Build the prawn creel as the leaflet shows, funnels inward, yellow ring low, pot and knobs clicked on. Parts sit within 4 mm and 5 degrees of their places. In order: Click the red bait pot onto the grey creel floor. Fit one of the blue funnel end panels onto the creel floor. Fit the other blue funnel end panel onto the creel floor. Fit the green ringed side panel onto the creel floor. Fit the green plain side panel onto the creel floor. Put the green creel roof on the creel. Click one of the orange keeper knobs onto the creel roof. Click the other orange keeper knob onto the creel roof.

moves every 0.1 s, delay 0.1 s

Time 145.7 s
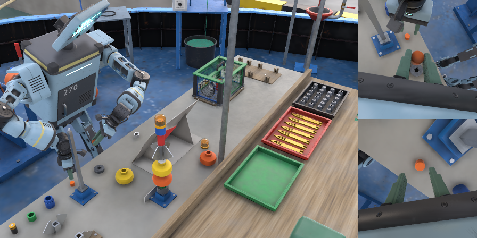C536 R364811565500600500531500405044e314703542 L395774584433571478469500595023e448735671

R497525494e518506501
R498530496e515514500
R498529499
R500522500
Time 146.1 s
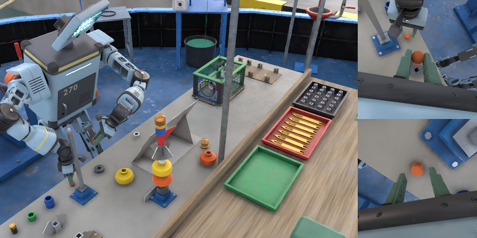C536 R363821563500600500531500405044e320707542 L395774584433571478469500595023e448735671

R501512500
hold
R500500500
R500500500500500500460
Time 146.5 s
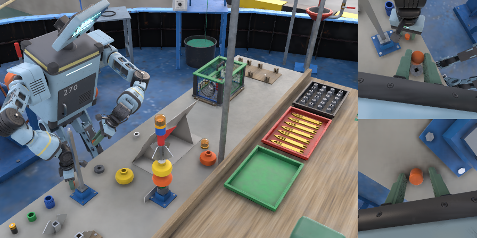C536 R363827562500600500531500405044e322711542 L395774584433571478469500595023e448735671

R500500500500500500460
R500500500500500500462
hold
hold
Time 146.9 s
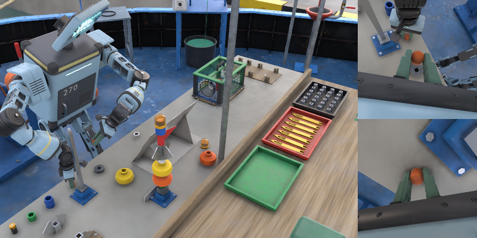C536 R363827562500600500531500405023e322711542 L395774584433571478469500595023e448735671

hold
R500489500
R499478500
R496467501
R492460503
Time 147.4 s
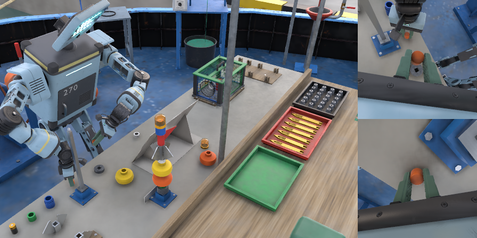C536 R363823562500600500531500405023e320708542 L395774584433571478469500595023e448735671

R487456506
R482456508
R478460509500500501500
R477466510
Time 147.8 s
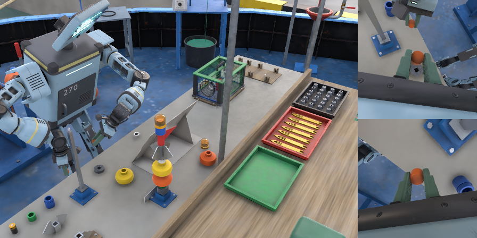C536 R358804565501600500531500405023e306697543 L395774584433571478469500595023e448735671

R481474509
R487482507
R493491504e486503503
hold
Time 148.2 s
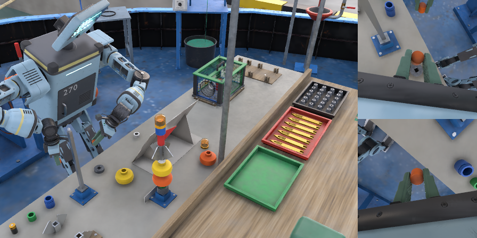C536 R350793569500600500531500405023e291695546 L395774584433571478469500595023e448735671

hold
hold
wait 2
R500500499
R500500498
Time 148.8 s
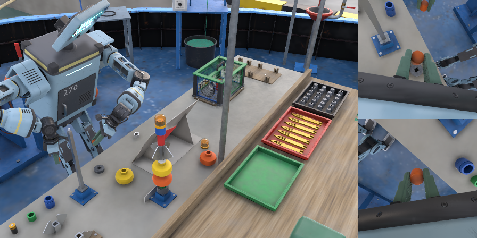C536 R349792570500600500531500405023e289695546 L395774584433571478469500595023e448735671

hold
hold
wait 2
B500501500
B500503500
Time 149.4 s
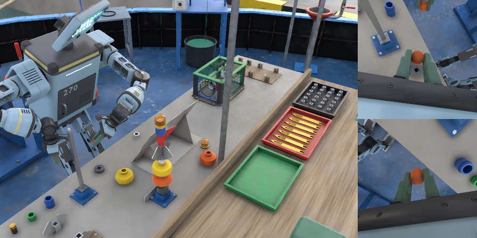C536 R349792569500600500531500405023e289695546 L395774584433571478469500595023e448735671

B500505500
B500507500
B500509500
B500511500
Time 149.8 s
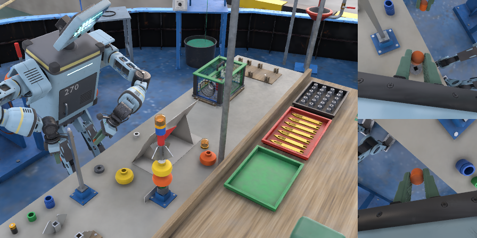C536 R351792571500600500531500405023e290695548 L396774586433571478469500595023e449735673

B500513500
B501514500
B501516500
B500518500
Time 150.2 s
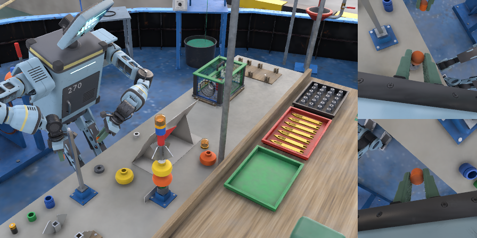C536 R354792576500600500531500405023e294695552 L400774590433571478469500595023e452735677

B500519500
B500520500
B500522500
B500524500
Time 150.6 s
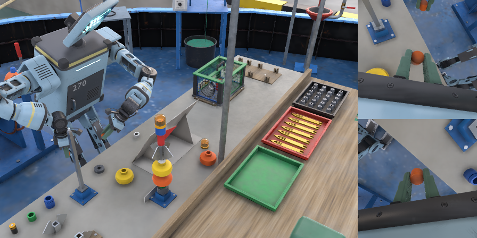C536 R359792582500600500531500405023e298695558 L405774597433571478469500595023e457735683

B500525500
B500527500
B500528500
B500529500
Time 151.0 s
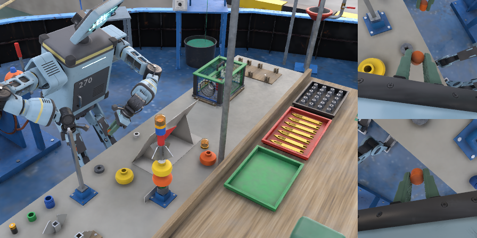C536 R366792591500600500531500405023e305695567 L412774606433571478469500595023e464735692

B500531500
B500532500
B500533500
B500534500
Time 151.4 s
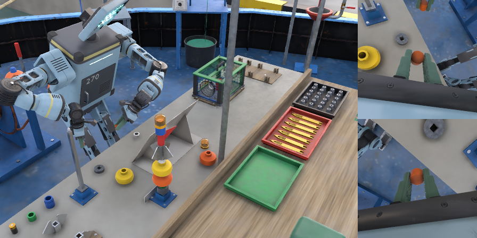C536 R374792602500600500531500405023e313695577 L420774617433571478469500595023e472735702

B500535500
B501536500
B501537500
B500538500
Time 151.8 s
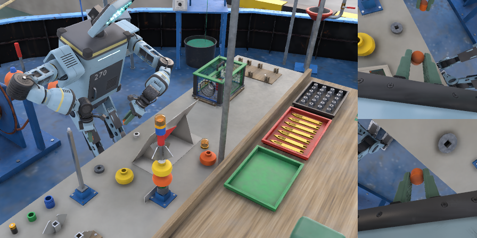C536 R384792614500600500531500405023e322695589 L429774629433571478469500595023e481735714

B500538500
B500539500
B500539500
B500540500
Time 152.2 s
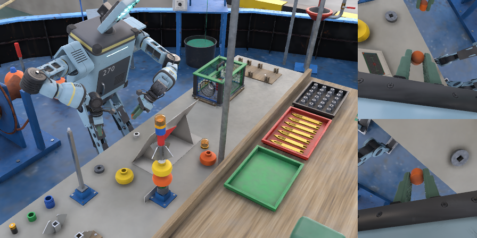C536 R394792627500600500531500405023e332695602 L440774642433571478469500595023e491735727

B500540500
B500541500
B500541500
B501541500
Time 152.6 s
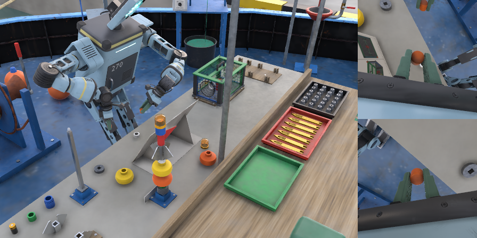C536 R403792639500600500531500405023e343695616 L449774654433571478469500595023e502735741

B501541500
B500541500
B500541500
B500541500
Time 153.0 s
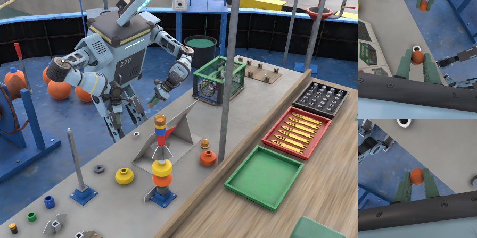C536 R415792655500600500531500405023e354695630 L461774670433571478469500595023e513735755

B500541500
B500541500
B500540500
B500540500
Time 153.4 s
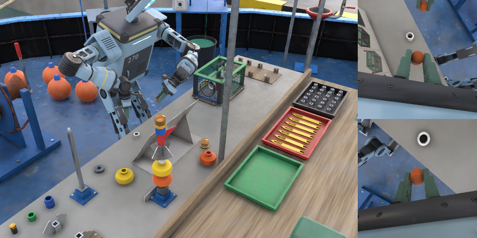C536 R426792669500600500531500405023e365695645 L472774684433571478469500595023e524735770

B500539500
B501539500
B501538500
B500537500
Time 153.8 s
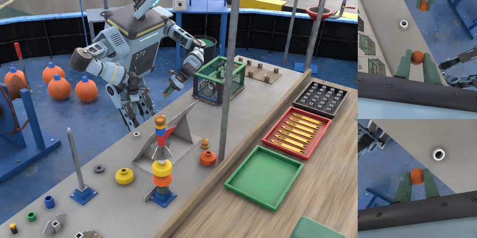C536 R437792683500600500531500405023e375695658 L482774698433571478469500595023e534735783

B500536500
B500535500
B500534500
B500533500
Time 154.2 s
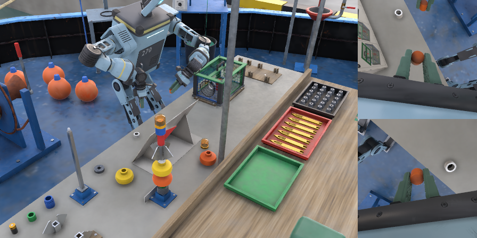C536 R446792695500600500531500405023e385695671 L492774710433571478469500595023e544735796

B500532500
B500531500
B500530500
B500529500
